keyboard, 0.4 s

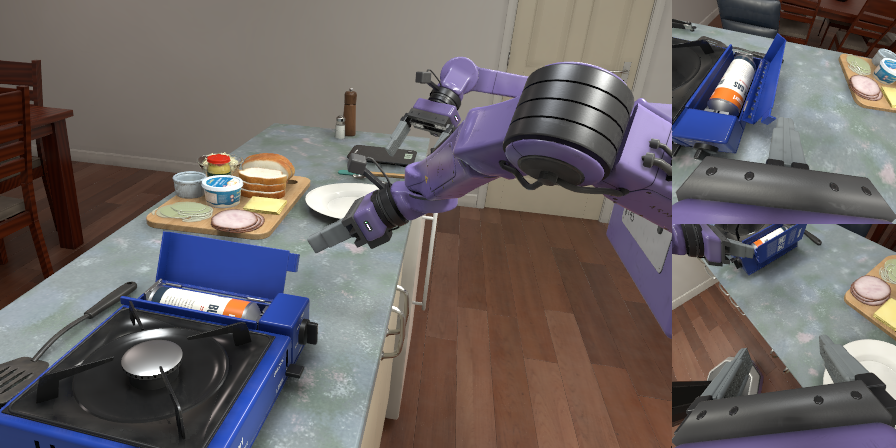R 172 313 1113, -49 72 -49, -73 -3 68, 94. L -11 384 816, -80 57 20, 24 0 97, 0. Camera 522, 2 39 92, 100 -5 0

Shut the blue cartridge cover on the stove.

L> a54 f6 w12
